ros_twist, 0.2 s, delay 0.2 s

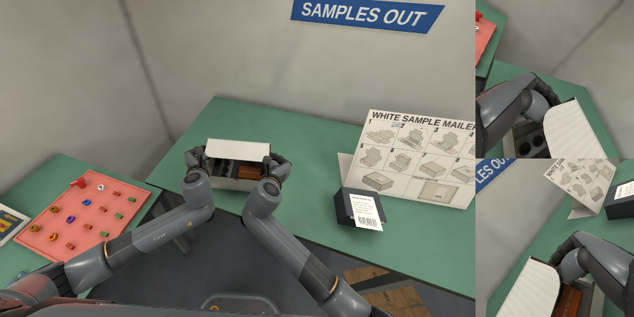R 561 -87 144, 88 33 -33, 25 -93 -26, 1, tips 16 37 123, 24 52 124, 6 57 126, -13 42 57. L 580 132 149, 84 -44 -33, -37 -89 27, 2, tips 17 -37 123, 24 -54 124, 6 -58 125, -13 -42 57. Base. Head 3 50. Camera 123 5 648, 65 3 -76, 5 -100 0

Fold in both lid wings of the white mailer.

right_twist: {linear: {x: 0.000, y: 0.000, z: 0.000}, angular: {x: 0.00, y: 0.00, z: 0.00}}
right_gripper: {position: 0.000}
right_thumb: {thumb_x: 0.000, thumb_y: 0.000, thumb_z: 0.000}
right_index: {index_x: 0.000, index_y: 0.000, index_z: 0.000}
right_middle: {middle_x: 0.000, middle_y: 0.000, middle_z: 0.000}
right_ring: {ring_x: 0.000, ring_y: 0.000, ring_z: 0.000}
left_twist: {linear: {x: -0.001, y: 0.003, z: -0.001}, angular: {x: 0.00, y: 0.00, z: 0.00}}
left_gripper: {position: 0.000}
left_thumb: {thumb_x: -0.004, thumb_y: 0.007, thumb_z: 0.002}
left_index: {index_x: -0.005, index_y: 0.008, index_z: -0.005}
left_middle: {middle_x: 0.000, middle_y: 0.000, middle_z: 0.000}
left_ring: {ring_x: 0.000, ring_y: 0.000, ring_z: 0.000}
cmd_vel: {linear: {x: 0.000, y: 0.000}, angular: {z: 0.00}}
head: {pan: 0.00, tilt: 0.00}
